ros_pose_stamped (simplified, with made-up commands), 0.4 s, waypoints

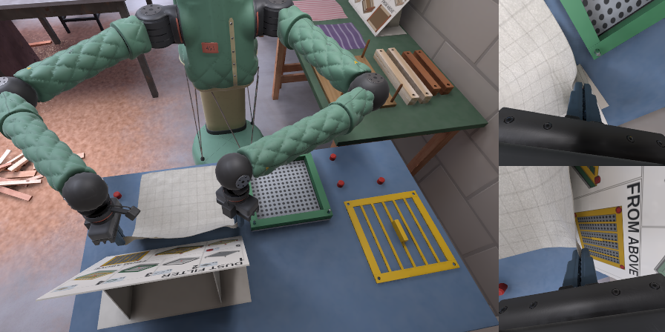R 868 -374 104, 22 0 -98, 98 -1 22, 2. L 873 -37 107, 23 0 -97, 70 70 16, 2. Base. Camera 1159 -60 833, -54 10 -83, 17 99 0
right_pose: {position: {x: 0.8684, y: -0.3737, z: 0.1043}, orientation: {x: 0.706, y: 0.699, z: 0.079, w: 0.078}}
right_gripper: {position: 0.0019}
left_pose: {position: {x: 0.8726, y: -0.0374, z: 0.1066}, orientation: {x: 0.385, y: 0.916, z: 0.043, w: 0.105}}
left_gripper: {position: 0.0017}
base: {forward: 0.0000, left: 0.0000, turn_left: 0.000}

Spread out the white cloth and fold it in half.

right_pose: {position: {x: 0.7887, y: -0.3676, z: 0.1498}, orientation: {x: 0.708, y: 0.702, z: 0.052, w: 0.055}}
right_gripper: {position: 0.0000}
left_pose: {position: {x: 0.7922, y: -0.0319, z: 0.1518}, orientation: {x: 0.458, y: 0.886, z: 0.037, w: 0.069}}
left_gripper: {position: 0.0000}
